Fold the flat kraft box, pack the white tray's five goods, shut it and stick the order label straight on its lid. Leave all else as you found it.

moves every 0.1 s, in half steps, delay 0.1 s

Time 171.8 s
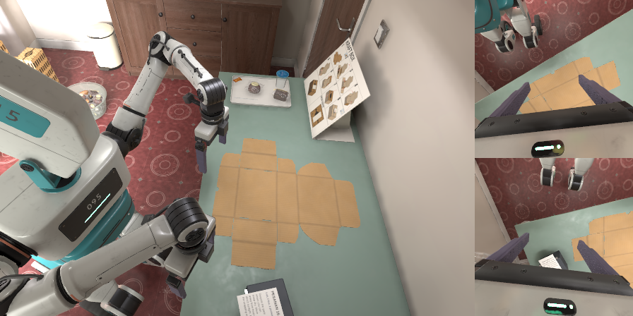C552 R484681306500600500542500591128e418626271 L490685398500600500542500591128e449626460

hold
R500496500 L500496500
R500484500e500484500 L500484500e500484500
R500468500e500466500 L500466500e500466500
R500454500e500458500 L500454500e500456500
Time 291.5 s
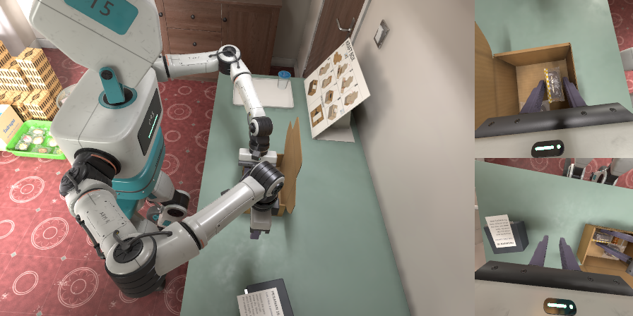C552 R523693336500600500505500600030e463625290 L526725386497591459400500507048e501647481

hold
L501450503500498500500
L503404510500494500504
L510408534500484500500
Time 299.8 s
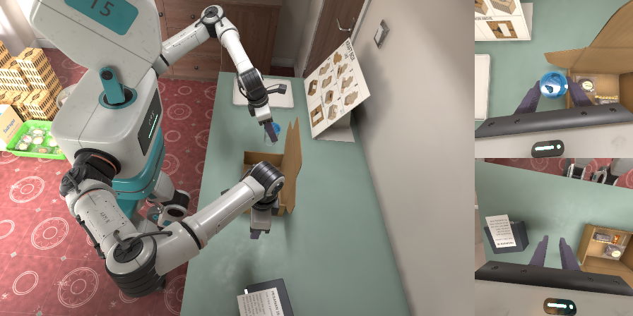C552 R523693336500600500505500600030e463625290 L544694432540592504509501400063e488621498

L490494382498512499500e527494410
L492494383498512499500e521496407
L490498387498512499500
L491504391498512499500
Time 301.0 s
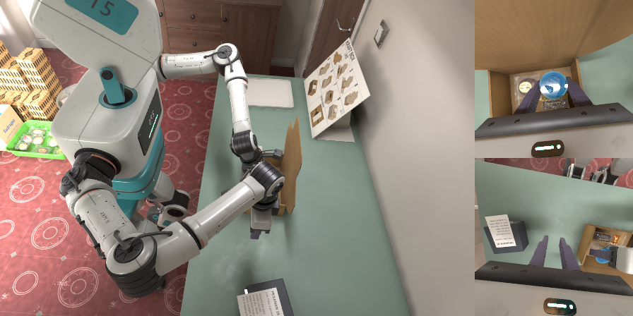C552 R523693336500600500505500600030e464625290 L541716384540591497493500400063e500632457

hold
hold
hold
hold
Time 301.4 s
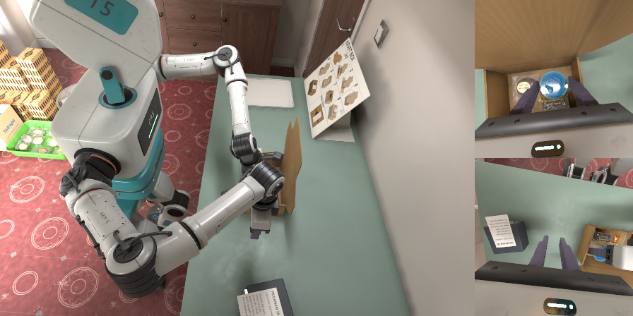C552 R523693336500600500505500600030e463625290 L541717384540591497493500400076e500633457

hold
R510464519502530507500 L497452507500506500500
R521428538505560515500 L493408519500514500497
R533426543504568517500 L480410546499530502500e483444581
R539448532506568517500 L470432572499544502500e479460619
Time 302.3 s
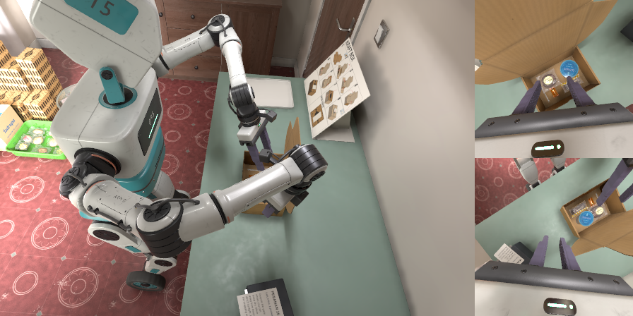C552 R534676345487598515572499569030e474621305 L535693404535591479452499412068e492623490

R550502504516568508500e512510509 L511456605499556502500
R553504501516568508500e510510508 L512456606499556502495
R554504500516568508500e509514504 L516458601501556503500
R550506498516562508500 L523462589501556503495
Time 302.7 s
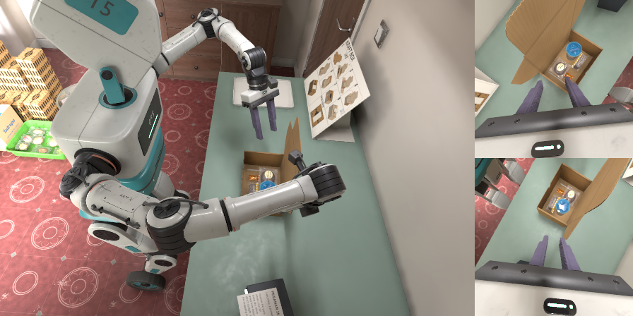C552 R545676346493594533597499523030e477624308 L537683427523591466419498441058e481630513

R532504500509538504500 L541472570499556502500
L559484551502556501495
R502498501500502500500 L564494527502548501500
L564502508502540501495
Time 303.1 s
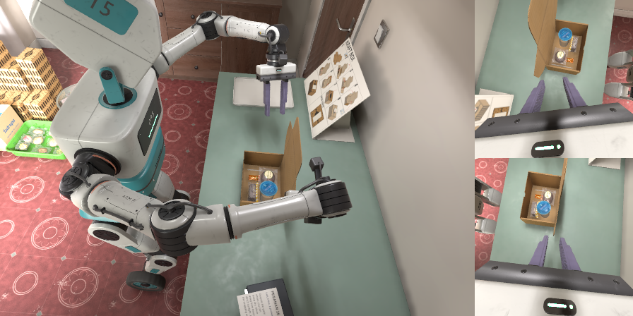C552 R552677346500591541600503493030e478626308 L546676444506591459402497480048e483633513

L562506501503536499500
L546504498501526498495
L520504497
L505502498503500499495
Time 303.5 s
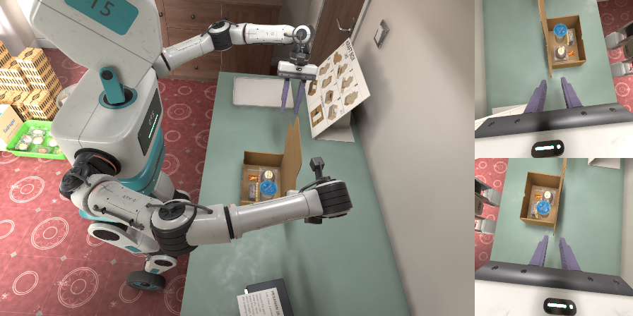C552 R552677346500591541600503492030e478626308 L558676445494591459400496507038e493634497

hold
L500500500500500500497
L500500500500500500500
hold
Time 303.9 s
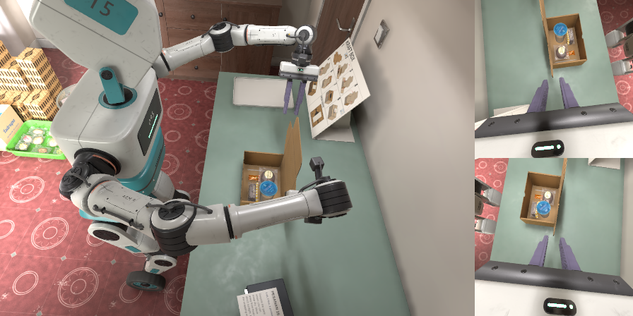C552 R552677346500591541600503493030e478626308 L559676444494591459400497508030e494634495

R498502499
hold
hold
R500502500 L501504498
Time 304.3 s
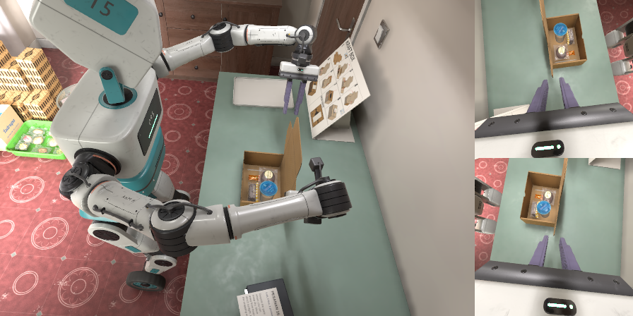C552 R552677346500591541600503493030e478626307 L559677445494591460400497507030e494634495

R501522509 L500524489
R501546520 L499544480
R501556524 L499556476
R499556523500500500492 L497556475500500500492
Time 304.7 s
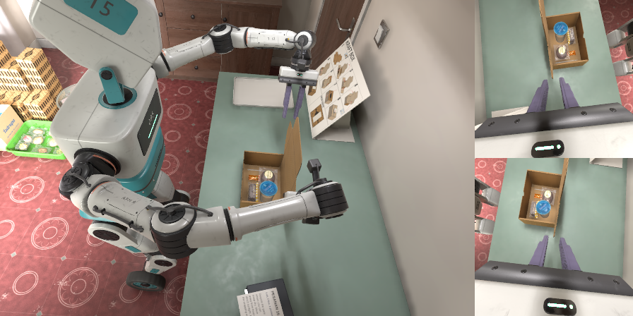C552 R552682348500591541600503493030e478628307 L558682442494591460400497508030e494636496

R500548522 L497550480e501512503
R499540519501500498470 L498540482500500500470e499510502
R500522511 L498522489
R501508503500500500500
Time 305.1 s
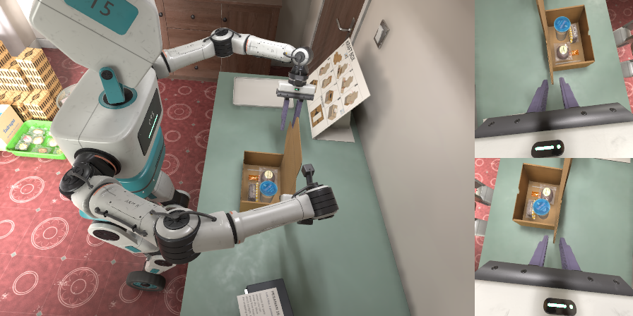C552 R552693353500591541600503493030e479631306 L558693437494591460400497507030e495640496

R500500500
R497500501500504500500 L497498501500496500500
R487500501498526499500 L487498501500474500500
R474498505498548499500e453466450 L473498498500452500500
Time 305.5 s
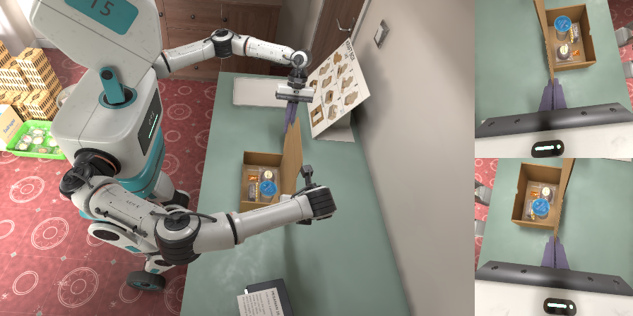C552 R552694354501591541600503491001e479632305 L558694437495591460400497506001e494640497

R468498511498558499500e447458454 L465498495502442501500
R469498514498560499500e454458469 L469498492502440501500
R472498517499560502500e463456485 L471498487502440501500
R475498520499560502500e472454500 L472498485501440503500
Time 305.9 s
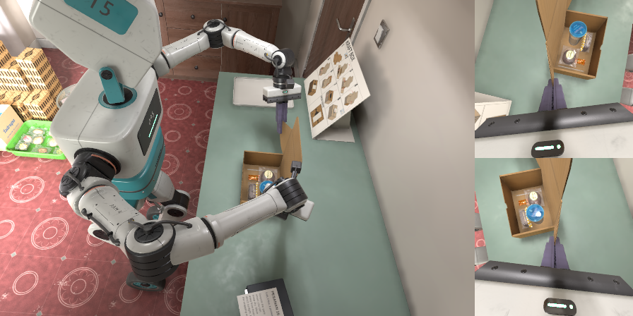C552 R546694356518592536588502452001e468624295 L551693436512592462406498465001e486637510

R476498523497560501500e484464507 L473498481501440503500
R479500526497560501500e495474513 L475498477501440503500
R483500528499560502500e505472526 L478498474501440503500
R485500528499558502500e511464543 L480500473501440503500
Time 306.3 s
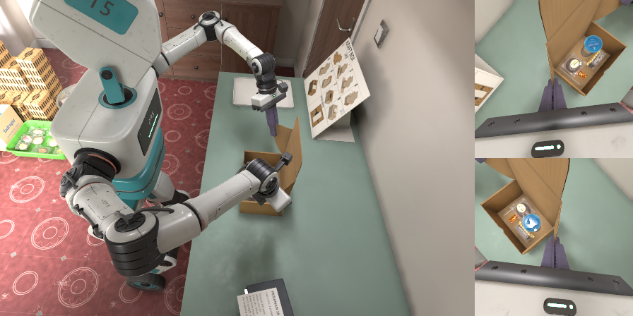C552 R540693360532592523556501417001e464615296 L546693432528592472432499427001e483631512

R488500530497558501500e520472548 L485498473501442503500
R492500531497558501500e523476556 L488500472502442501500
R494504528499554497500 L489502472501446498500
R492506525499546491500 L488504476498454493500
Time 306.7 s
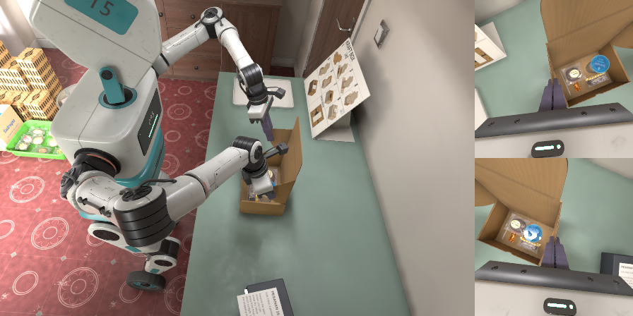C552 R538693367538592506514500401001e468609307 L542693426537592489472500404001e487624502

R489510517498532482500e507482537 L487508484498468484500
R486516508499518476500e506496513 L486514492497484475500
R484520502498506471500e506506500 L484518498496494471500
R485522501497502469500e511514498 L485520501497498469500
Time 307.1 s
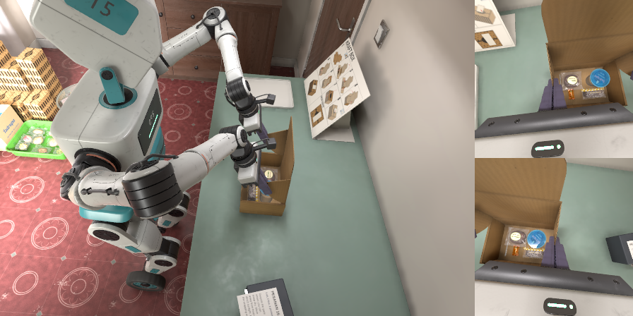C552 R536695371550587494488500401001e469604315 L539695422550587498497500400001e489621495

R485524501496500466500e518516509 L484522502498498467500
R487526499496500466500e524516522 L486524503498500467500
R489526500496500466500e531522529 L489524502498500467500
R490528498495500468500e539534539 L490524503500500468500
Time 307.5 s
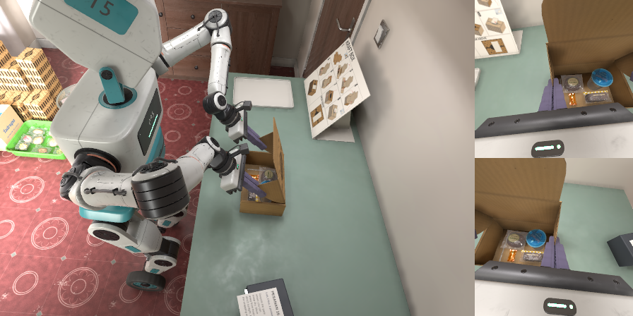C552 R532700371570571493488502401001e473608317 L536700422570571497497498400001e491623494

R493528497495498468500 L493524502500502468500
R493526497495496470500e543556532 L493522502501504470513
R494516498496498483500e528540517 L496514500500504483500
R498506499 L498504499
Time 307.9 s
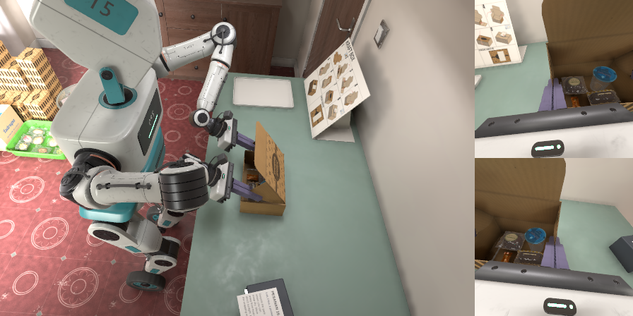C552 R530706371586550493491501400001e482617325 L534706423586550495495499400001e497631486

hold
hold
hold
L497500501500500504500
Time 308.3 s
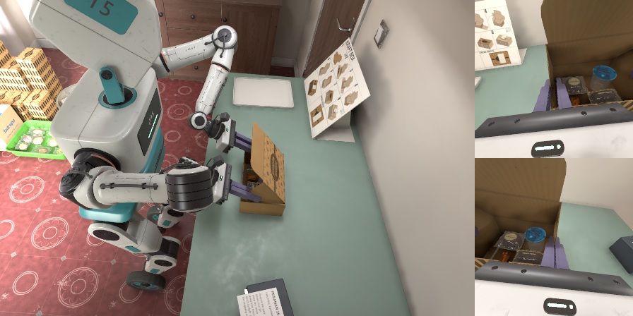C552 R530706371587548493491501400001e483619326 L534706423587549494494499400014e497632486

L473500502503500525500
L447498505504500545500
L437494508503500553500e465452546
L442494512504500555500e462456547
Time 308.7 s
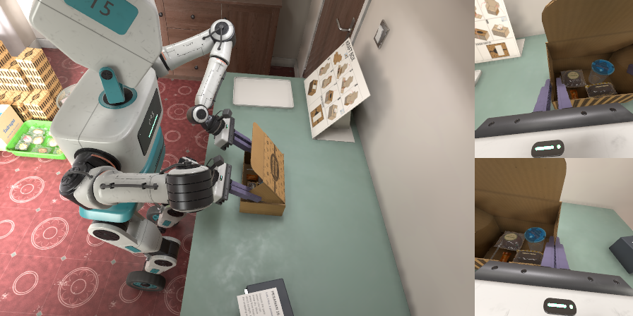C552 R530706371587548493491501400001e483619326 L528706424577563495494499400014e494627491

L464482531505500558500
L489466549505504558509
L509448542508526546500
L522438526514548531520
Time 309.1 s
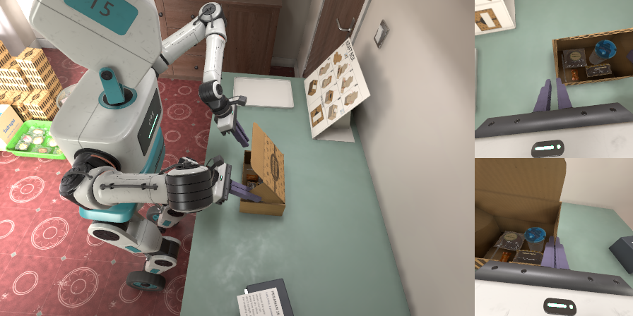C552 R530706371587548493491501400001e483619325 L520701430544590497493500400014e484620504

L527434513517564522500
L530434505517570517516
L532432502518572515500
L532432502518574515511
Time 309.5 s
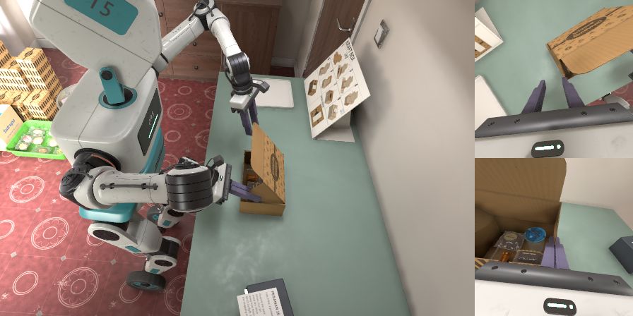C552 R530706371587548493491501400001e483619325 L525686434523597493450506413044e481620508

L532434500518574515500
L532438495516572515510e526480439
L534450474513568516500
L535466454509562516509
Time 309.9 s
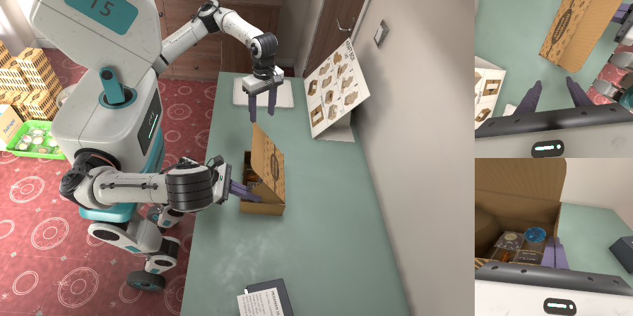C552 R530706371587548493491501400001e483619326 L532671434508600496411505454065e486617498

L536486430504558517500
L530500413502552518503
L511512406501536513500
L494520410500520506500
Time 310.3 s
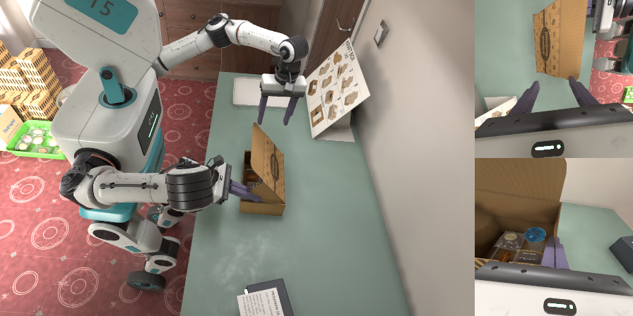C552 R530706371587548493491501400001e483619326 L539667419492600500400492498077e495618472

L479530438500510500500
L470538467
L468544488
L469550497
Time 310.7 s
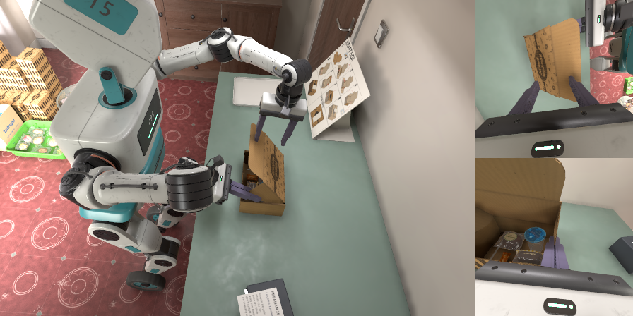C552 R530706371587548493491501400001e483619326 L535673405489599502401489508077e496621461

L478554500
L489554500499500502496
L504554500500500506500
L515548499500500511500
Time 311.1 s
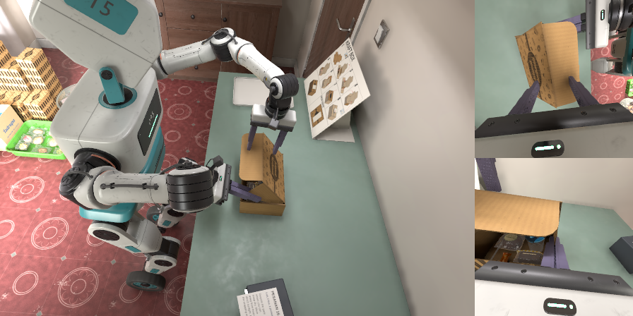C552 R530706371588548493492501400001e483620326 L530684405489599501401489508077e498625467

L515530499
hold
L502502501500498500500
hold
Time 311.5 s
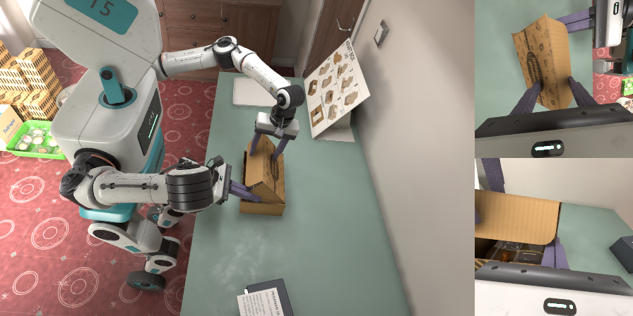C552 R530706371587548493491501400001e483619325 L532690404484599501402484508073e499630464

hold
hold
R500502500499500502513
hold
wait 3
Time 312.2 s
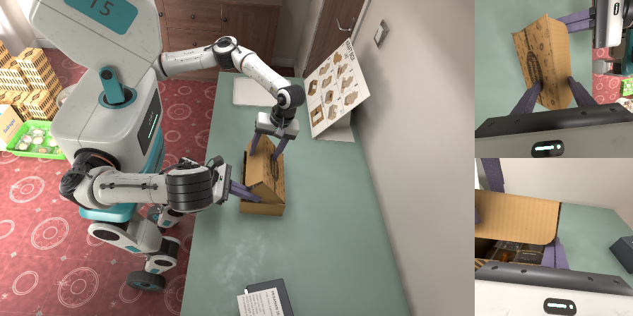C552 R530706371587548493492501400007e483619325 L532691404483599501402483507073e499630464

hold
R489500500502500511500
R465498501504502529500
R448496501503500542500 L504502500500500494490
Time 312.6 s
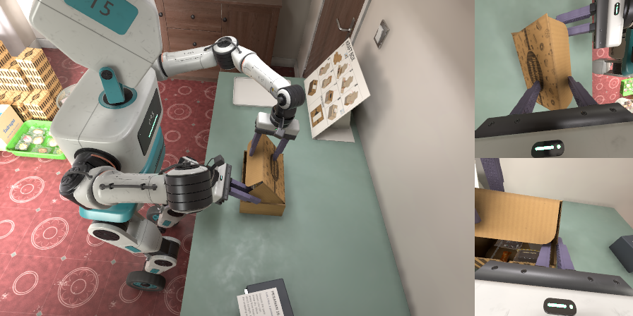C552 R529707371585552493491501400014e482618324 L532691404483599501402483507073e499630464

R443496503505500549500e450450457 L507504498499502485500e495484517
R451494494505500549500e445456453 L509508499497502480481
R463490475505500549500e442470439 L511508500498500478500
R475484454505500549500e441488425 L504512501499498476497
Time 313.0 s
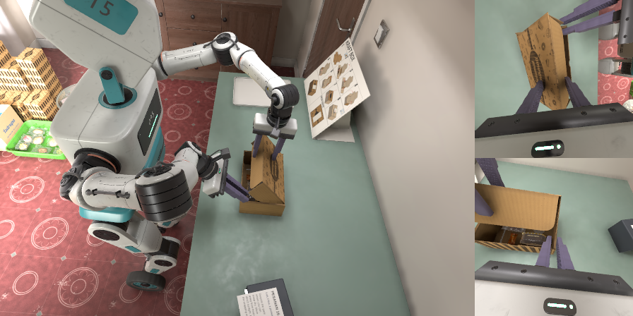C552 R518705371563578494491500400014e472608314 L534691404493600500401493508054e499627468

R489478434505500547500 L494518500498500471500
R498480422516500536503e433526407 L487524501498500471500
R505488420534502513500e410554383 L489522502497500475500
R510494418546506498505e389588373 L489520500498500478503
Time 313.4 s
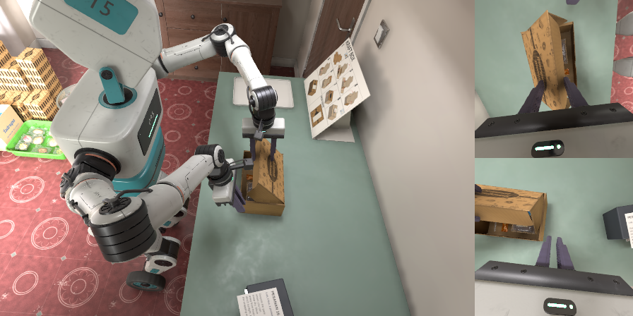C552 R515701357534594501490505401014e458609296 L533695405514599499401514507052e497624475

R512496414550508494500e376608389 L489522500501500477500
R515494411552510492500e374622415 L487524499499500476500
R516492410557510492500e383630442 L487528501498500478509
R517494401563510492500e402620466 L484530502497500480500
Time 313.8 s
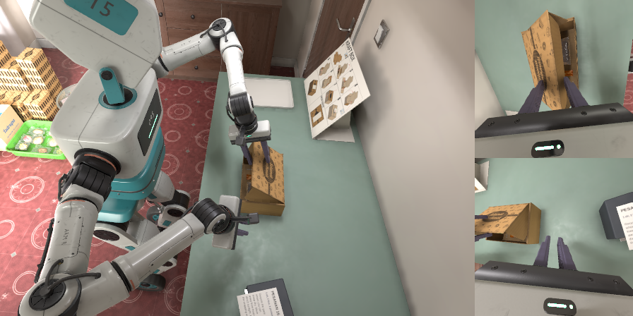C552 R517699339538586534485542411019e431632271 L530700405533594498406533507052e495622479

R517494395565510493504e425584488 L482528502499500491514
R518494393563512492500 L478518502501500515500
R518490398564512491503 L480510503503500531506
R518490400564510491500e523504501 L482510502503500536500e506510500
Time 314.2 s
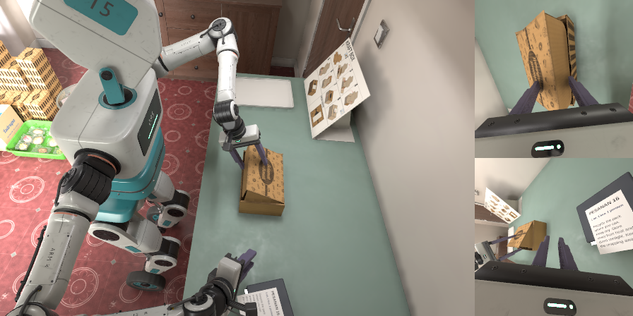C552 R521698316547558567482580443023e415652267 L526705405538592497408538507076e495623480

R520490411555510491500e542504501 L482514502503500536500e510518491
R515490439537508493500 L489512500502500533500
L492516499504500529500
L494518500501502524500
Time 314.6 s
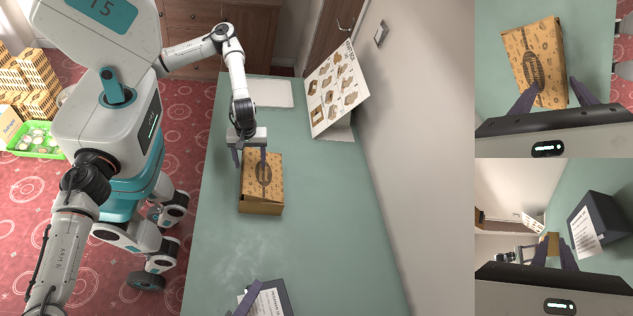C552 R524696298554527580484596478026e421652267 L523707405513599499401513507082e497627478

L496518500502502518500
L499516502501500509500
L500512500
hold
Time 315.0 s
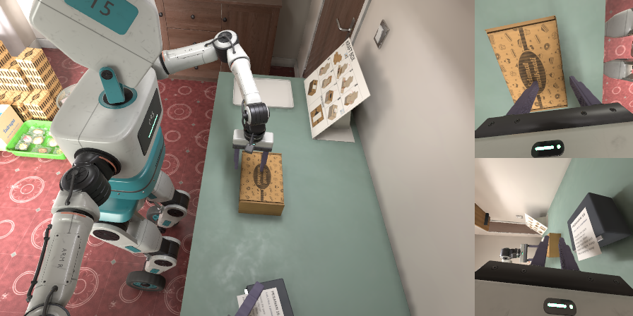C552 R524696298554526580485597479026e421653267 L522710405500600500400500508082e499631476

R502502501 L508498501502500501487
L532466500501498503500
L562440501499496502462
R500500500501500498500 L588440500500494500500
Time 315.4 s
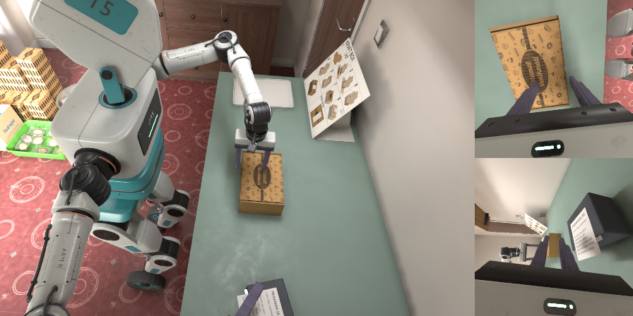C552 R524696298554526580485596479026e421653267 L525707405499600500400499507082e499630475

R500500500 L603454499500492500460
L600464498501494498468
L591468499501496498500
L566476500501496498500
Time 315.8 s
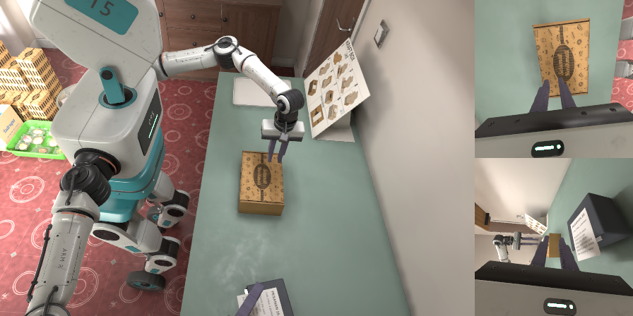C552 R525696298555526580485597479026e421653267 L546696405498600500400498502020e500630464

L530490499
hold
hold
hold
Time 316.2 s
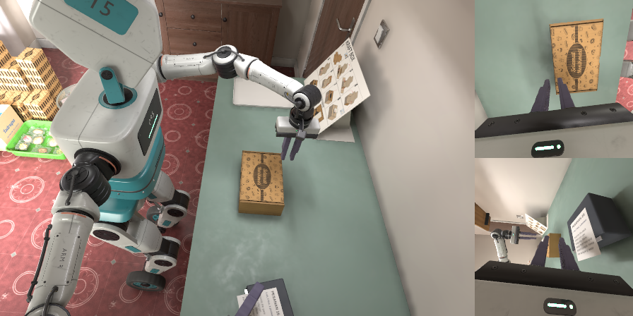C552 R524696298555526580486597479026e421653267 L554693405498600500400498501020e499632455

B496500496
B486500485
B475501475
B474501474
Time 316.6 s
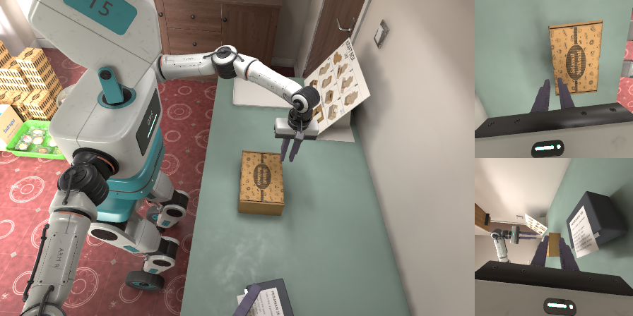C552 R520696296556526579485597479026e416653267 L553693403499600500400499503020e498632453

R496498499 B484500484
R506502502
hold
hold
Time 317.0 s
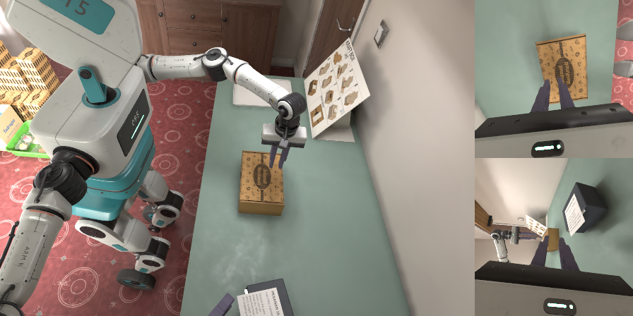C552 R506696291560526575484597480026e401653268 L544693396500600500400500508020e492632450

hold
hold
hold
hold
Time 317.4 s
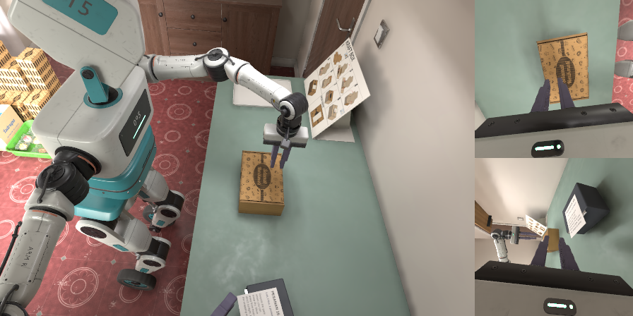C552 R507696291560526576484597480026e402653268 L544693396499600500400499508020e493632450

hold
R503526469
R506552440
R512558442
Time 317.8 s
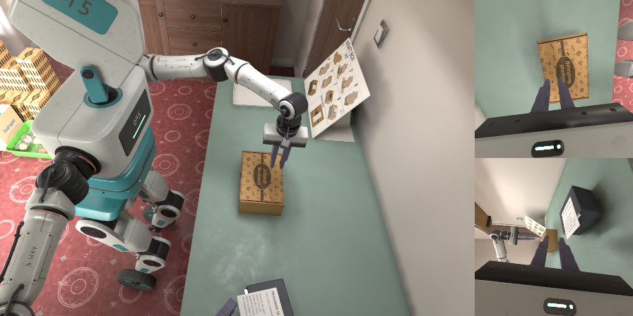C552 R507700286560526576484597480026e404653268 L544693396499600500400499508020e493632450

R515550461
R521538491
R528524515500500500496
R530516529
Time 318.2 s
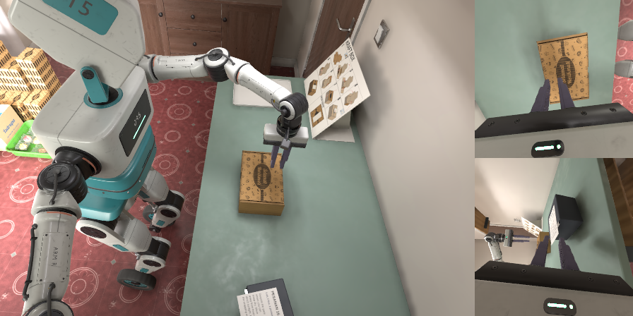C552 R511710281560525576484597480026e417657270 L545693396499600500400499508020e493632450

R525512529
R514506518
R504502506
hold
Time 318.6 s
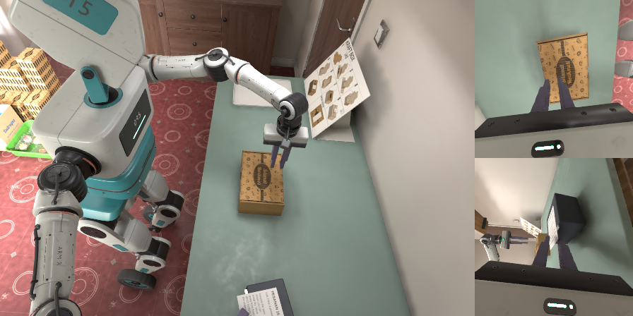C552 R516711286560525576484597480022e420659270 L545693396499600500400499508020e493632450

R498500499500500500478
hold
hold
R500504500497500501500
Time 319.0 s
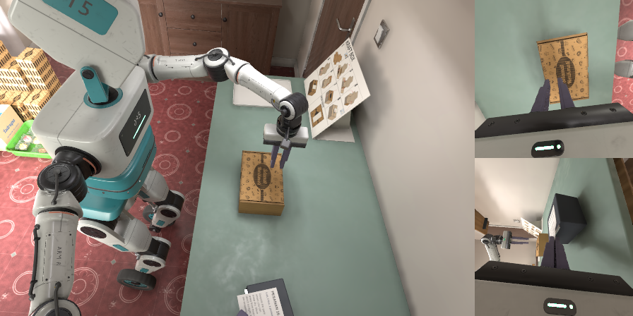C552 R516711285560525576484597481002e420658270 L544693396499600500400499508020e493632450

hold
hold
R500490500
R500474500
R498464499
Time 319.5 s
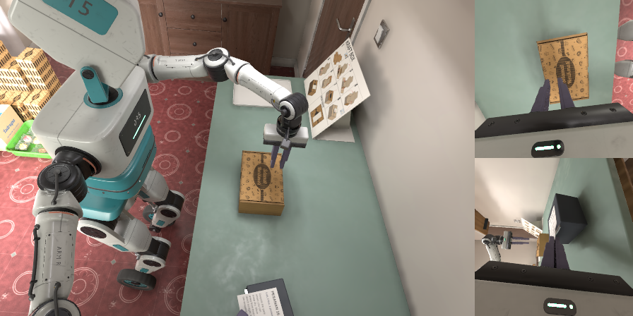C552 R516710285560525576484597481000e420658270 L544693396499600500400499508020e493632450

R501456498
R503448499501500498500
R501444509503500497500
R503464548503504497500
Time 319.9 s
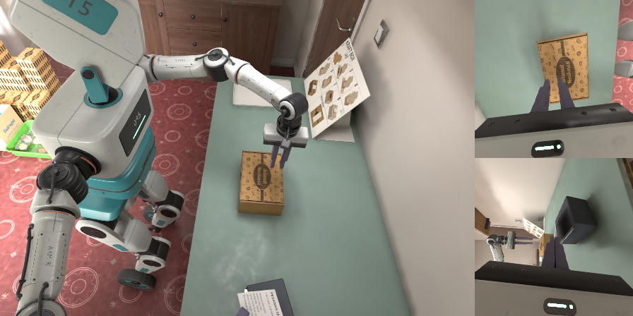C552 R516701285560526576484597480000e415654269 L544693396499600500400499508020e493632450

R506488590503506499500
R507496610503508499500
R507498614501510498500
R505500614501508498500
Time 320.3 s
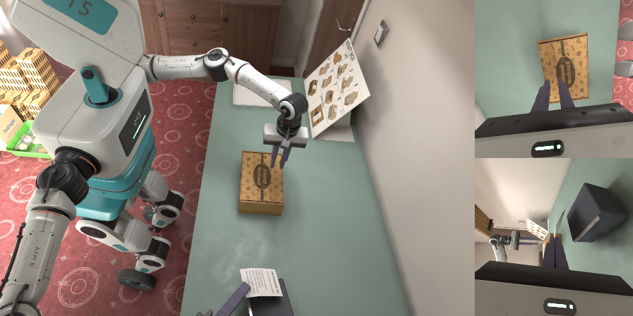C552 R517696302563523574485597482000e406653268 L544693396499600500400499508020e493632450

R506498612503508499500e494496498
R506500612503510499500e507496498
R506500612501510498500
R507500608501508498500
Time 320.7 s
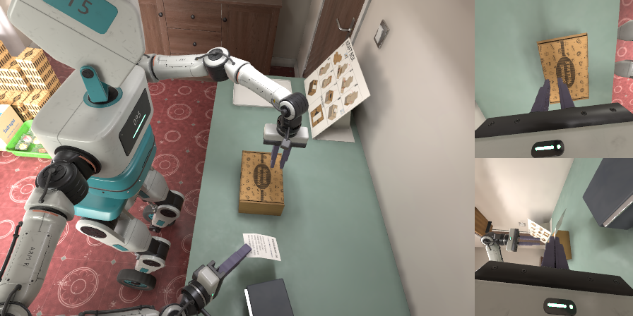C552 R518695327569521569485598485000e403652268 L544693396499600500400499508020e493631450

R508500602501506498500
R504502579502506501500
R500502554
R501500541500502500500
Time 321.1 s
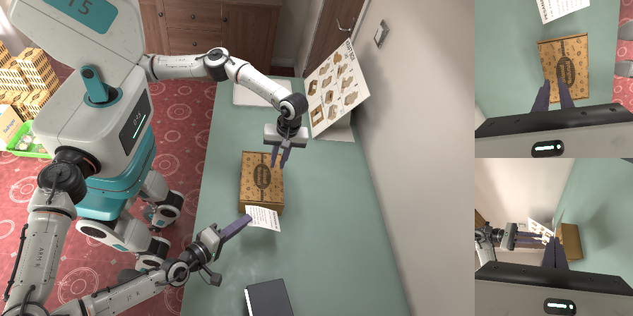C552 R520695349573521565485598486000e410657268 L545693396499600500400499508020e493631450

R502498539501502498500
R502500539501502498500
R502500544500504500500
R504498568500506500500
